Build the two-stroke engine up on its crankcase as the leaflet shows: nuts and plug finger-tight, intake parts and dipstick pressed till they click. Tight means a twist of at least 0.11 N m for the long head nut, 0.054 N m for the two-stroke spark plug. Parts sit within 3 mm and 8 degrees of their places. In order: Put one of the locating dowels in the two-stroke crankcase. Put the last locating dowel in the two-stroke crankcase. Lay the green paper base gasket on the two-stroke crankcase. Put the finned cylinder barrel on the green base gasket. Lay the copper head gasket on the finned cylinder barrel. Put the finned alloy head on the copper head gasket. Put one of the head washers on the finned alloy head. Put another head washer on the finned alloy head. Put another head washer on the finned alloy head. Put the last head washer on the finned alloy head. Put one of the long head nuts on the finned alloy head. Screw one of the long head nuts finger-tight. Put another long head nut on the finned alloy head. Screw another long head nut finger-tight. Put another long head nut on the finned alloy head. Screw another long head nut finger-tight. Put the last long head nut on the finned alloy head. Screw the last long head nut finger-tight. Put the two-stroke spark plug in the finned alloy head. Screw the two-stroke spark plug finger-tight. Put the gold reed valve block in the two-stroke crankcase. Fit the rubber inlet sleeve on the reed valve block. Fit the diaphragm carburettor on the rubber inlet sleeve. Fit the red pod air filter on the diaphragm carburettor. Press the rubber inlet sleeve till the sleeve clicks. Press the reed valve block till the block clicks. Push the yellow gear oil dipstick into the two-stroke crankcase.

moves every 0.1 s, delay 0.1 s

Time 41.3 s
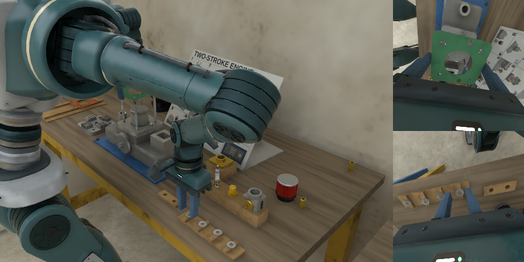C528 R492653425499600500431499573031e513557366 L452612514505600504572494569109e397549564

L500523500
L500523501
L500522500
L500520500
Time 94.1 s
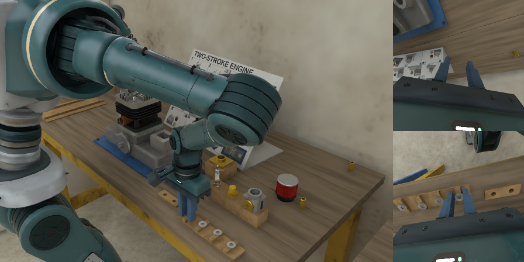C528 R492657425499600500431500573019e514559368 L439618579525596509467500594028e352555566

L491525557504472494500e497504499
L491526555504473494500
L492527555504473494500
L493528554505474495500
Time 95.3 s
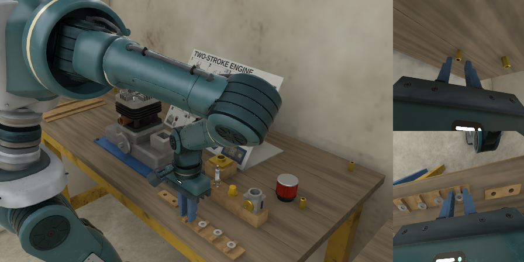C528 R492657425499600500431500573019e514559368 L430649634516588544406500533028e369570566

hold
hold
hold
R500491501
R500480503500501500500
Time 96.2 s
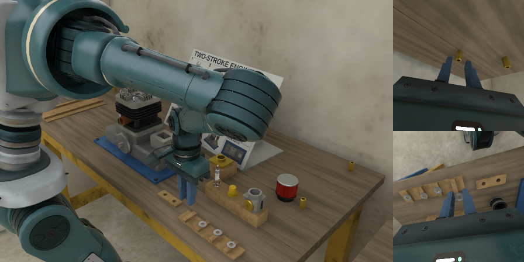C528 R492643432500600501435500576019e516556370 L431649634515588544406500533028e370570566

R492464548500509500500e523494548
R489466549500510501500
R486467550500511500500
R483469550500511500500
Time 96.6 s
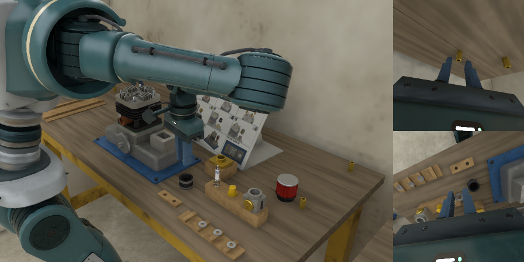C528 R488627452500600500446500584019e525554392 L431649634515588544406499533028e370570566

R479470550500511500500
R476471549500511501500
R473473548501512501500e496487561
R471475546501512500500
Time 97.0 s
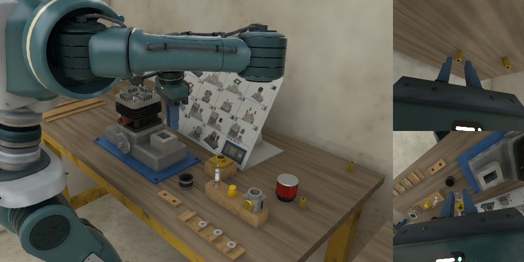C528 R479614473500600500461500592019e525549419 L431650634515588544406499533028e370570566

R468477545500512500500
R465478544500512500500
R461480543501512500500
R458483540501512500500e472491551
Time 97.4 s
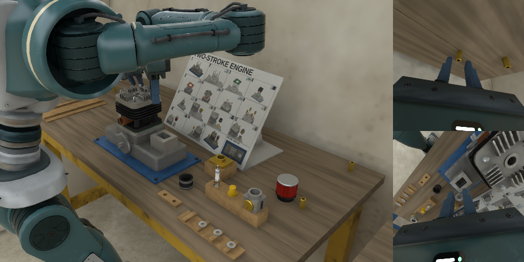C528 R465604493500600500479500598019e517545444 L431650634515588544406499533028e370570566

R455487538500512501500e467492549
R454492534500512501500e463492545
R457501527501510500500e467500536
R464509520501508500500e470505529
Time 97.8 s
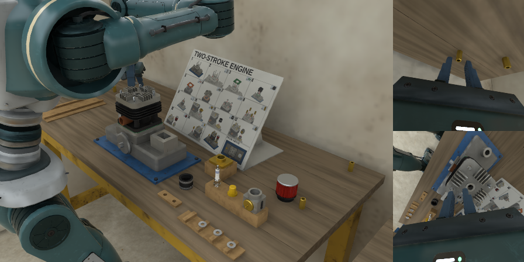C528 R445600509500600500497500600019e502543464 L431650634515588544406500533028e370570566

R477513512
R490514506501502500500
R497509502
hold
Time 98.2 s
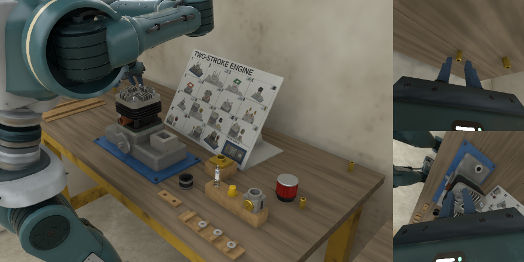C528 R437605513501600501503499600019e496545469 L431650634515588544406500533028e370570566

hold
hold
hold
R503503500501500500500
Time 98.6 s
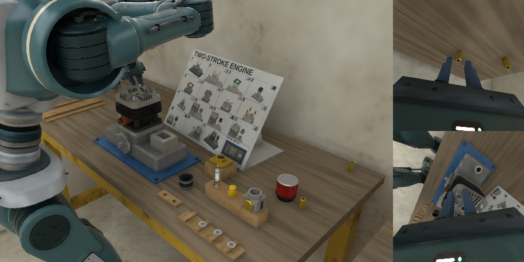C528 R437605513501600501503499600019e497545469 L431650634515588544406500533028e370570566

R506507501
R505507501501501500500
R502506501
R500508500
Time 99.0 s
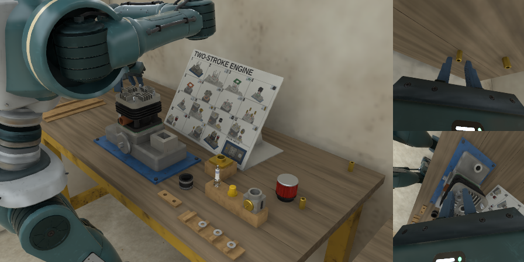C528 R439608513501600502504498600019e498547468 L431650634515588544406500533028e370570566

R499510500
R500509500
R500507500
R500504500
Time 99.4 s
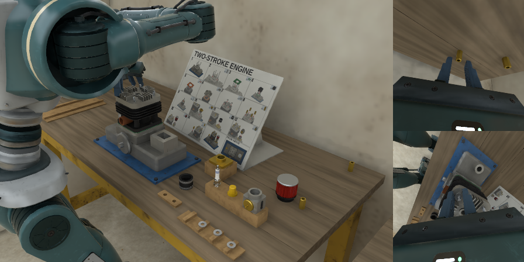C528 R438612513501600502504498600019e498549468 L431649634515588544406500533028e370570566

hold
hold
R500500500500500500515
R500500500500500500504
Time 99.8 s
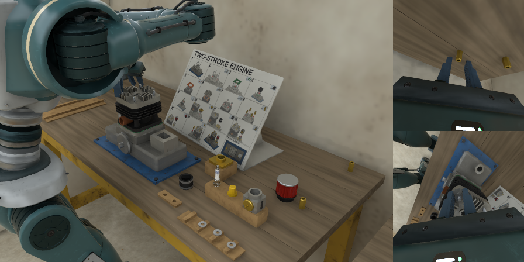C528 R438612513501600502504498600024e497549468 L431650634515588544406500533028e370570566

hold
hold
hold
hold
R501491499
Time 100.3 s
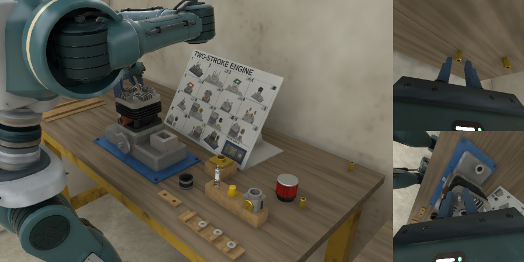C528 R438612513501600502504498600023e497549468 L431650634515588544406500533028e370570566

R503482498500499500500
R511476494500497500500
R521475488500496500500
R533482479500493500500
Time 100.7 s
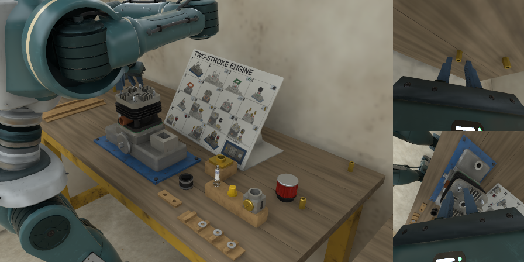C528 R443603511500600503500497600023e502544464 L431650634515588544406500533028e370570566

R542492472500491500508e533493462
R545501466499490500500
R545508463499489500500
R544514460499488500500
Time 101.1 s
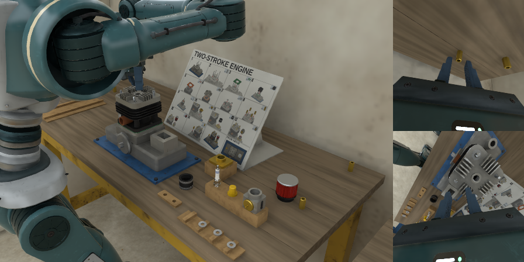C528 R464603495500600502483498599031e517544445 L431649634515588544406500533028e370570566

R540518459499489500500
R537521458499489500500e519508444
R535522456499489499500
R532523455500489499500
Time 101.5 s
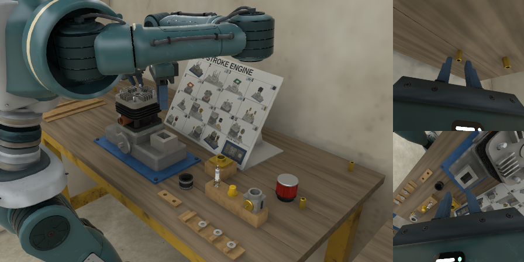C528 R478610478500600502469498595031e525548420 L431649634515588544406500533028e370570566

R530525454500489500500
R527526454499490500500
R524527453499490499500
R522529452499490499500
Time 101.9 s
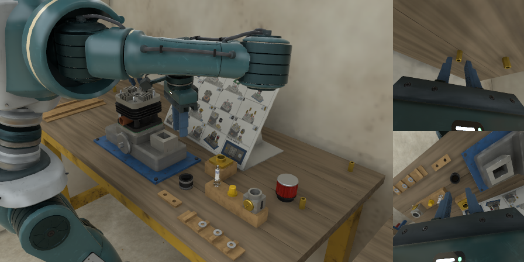C528 R490622458499600501454499589031e525553393 L431650634515588544406500533028e370570566

R520529452499490500500
R517530451500490500500
R515531450500490499500
R512533450499490499500
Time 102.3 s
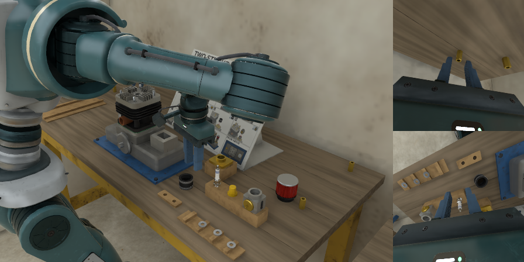C528 R497635437499600501442499581031e516555369 L431650634515588544406500533028e370570566

R509534452499491499500
R506533458500492500500
R504529465500494500500
R502522477500496500500
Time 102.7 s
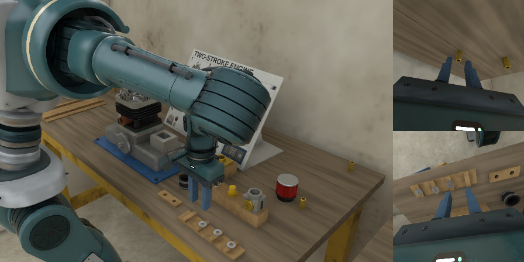C528 R500649419500600500433499574031e507554357 L431649634515588544406500533028e370570566

R501516488
R500508496
hold
hold
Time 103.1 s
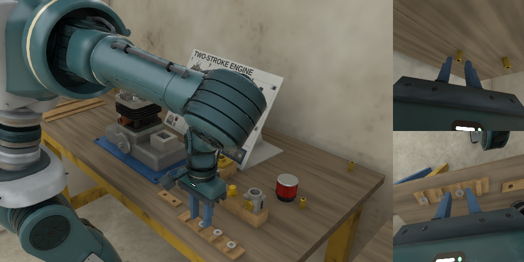C528 R500653416500600501431499573031e506554356 L431649634515588544406500533028e370570566

R500500500
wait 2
R500507501
R500513501499499500500
R500512500
R500506500
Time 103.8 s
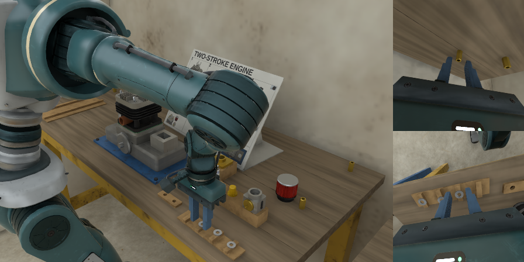C528 R500656416500600500431500572031e508556359 L431650634515588544406500533028e370570566

hold
R499501500
R500501500500500500469
R500500500
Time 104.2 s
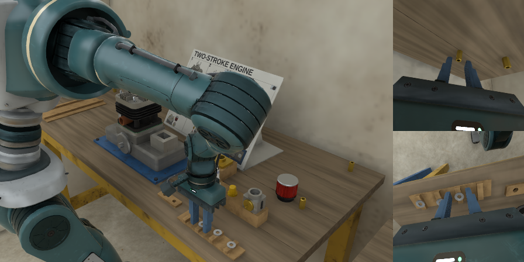C528 R500657417500600500431500572031e509556359 L431649634515588544406500533028e370570566

hold
hold
hold
hold
R500491501
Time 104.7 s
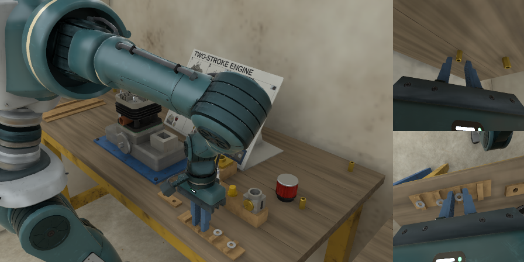C528 R500657417500600500431500572019e509556359 L431650634515588544406500533028e370570566

R500481504
R501473515500498500500
R502468527500495500500
R500467539500492500500e518499522
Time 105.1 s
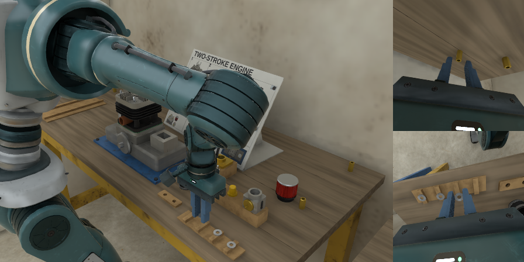C528 R500648421500600500429500571019e509554359 L431649634515588544406500533028e370570566

R497466547500490500500
R494467550500488500500
R489468551500488500500
R485468551500488500500
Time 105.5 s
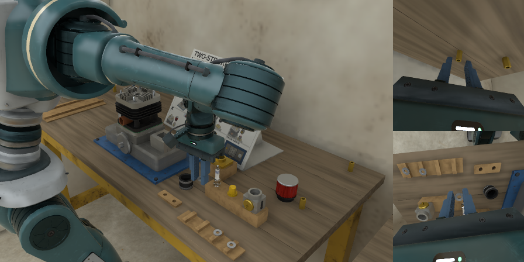C528 R498634440500600500419500559019e519554376 L431649634515588544406499533028e370570566

R482470550500488500500
R479472548500488500500e515489560
R476471548500487500500
R472472546500487501500
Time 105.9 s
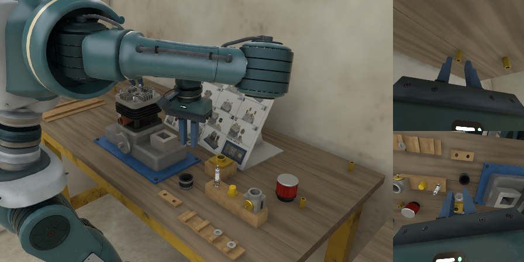C528 R490621462501600499410501543019e526550402 L431650634515588544406499533028e370570566

R468474544501487501500
R465476542501487500500
R462477541500487500500e489487559
R457479539500487500500e483488560
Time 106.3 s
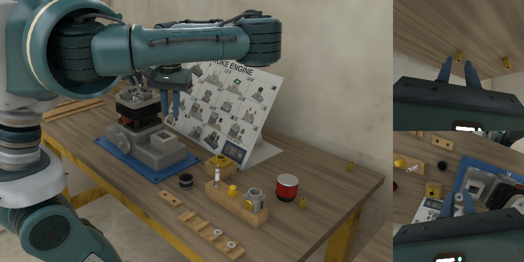C528 R474609482500600499402501522019e524545428 L431649634515588544406499533028e370570566

R455482535500487500500e479489555
R457490528500489501500e477493547
R461495522501491501500e478498539 Le501498501
R473502514501494501500
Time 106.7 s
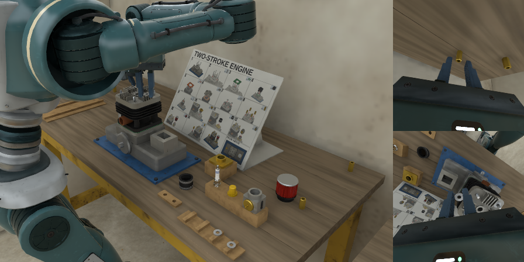C528 R458604494500600499400500507019e514542449 L431650634515588544406500533028e370570566

R485507507501497500500
R494506503
hold
hold
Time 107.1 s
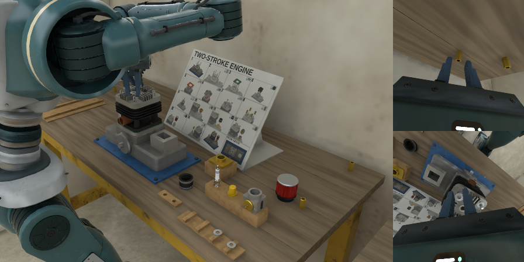C528 R452605497500600500400500503019e511543453 L431650634515588544406500533028e370569566

hold
hold
R501504502
R501507504499500501500
R500507503
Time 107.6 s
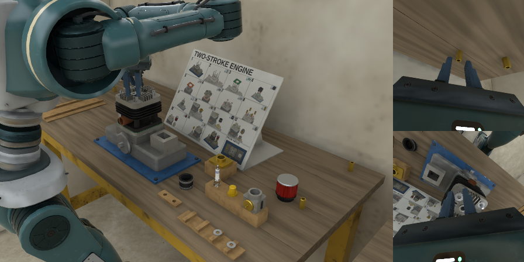C528 R452607498500600499400500503019e511544453 L431649634515588544406500533028e370569566

R500506501500500500500
R500507500
R500509500
R500509500
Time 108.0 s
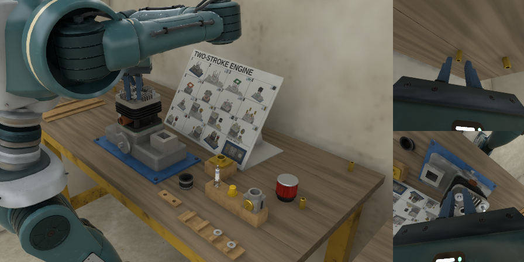C528 R452610498500600499400500503019e511546454 L431649634515588544406500533028e370569566

R500507500
hold
R500501500
hold
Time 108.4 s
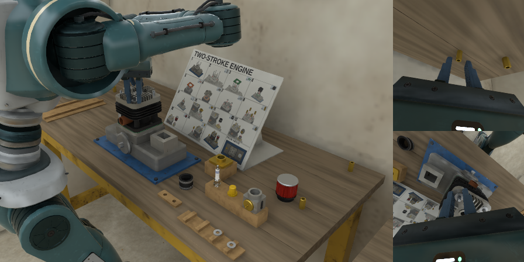C528 R452612498500600499400500503019e511547454 L431649634515588544406500533028e370569566

hold
R500501500500500500515
R500501500500500500504
hold
hold
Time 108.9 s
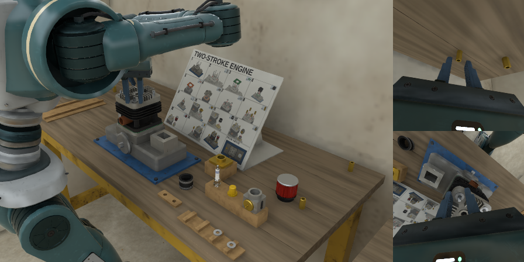C528 R452612498500600499400500503023e511547454 L431649634515588544406500533028e370569566

hold
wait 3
R501493499
R504486495500501500500
R512488484500505500500
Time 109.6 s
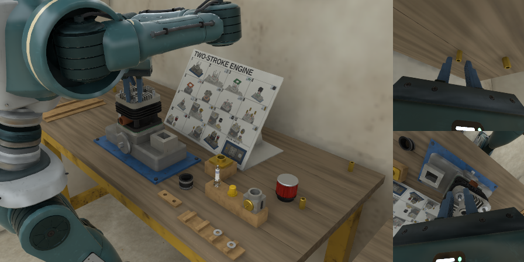C528 R453609497500600499400500504023e512545453 L431650634515588544406500533028e370570566

R519495472500508501500
R527504461500510501500
R532511454500512500508e525501446
R533516451499513500500
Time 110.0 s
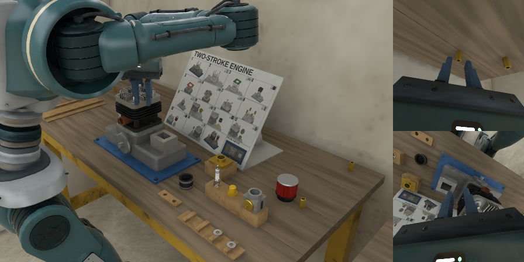C528 R464610482499600500402499518026e521545435 L431650634515588544406500533028e370570566

R534518451499513499500
R533520452499512499500
R533521452500512500500
R532523452500512500500
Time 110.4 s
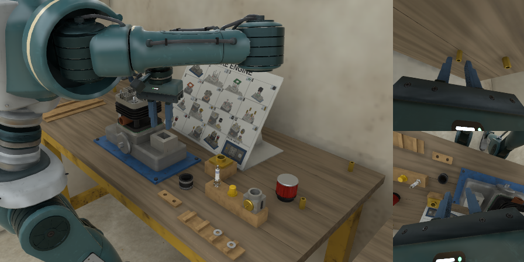C528 R478618461499600500407499536031e526550406 L431650634515588544406500533028e370570566

R533524452499512500500
R533525452499512499500
R532525453500512499500
R531526454500512500500
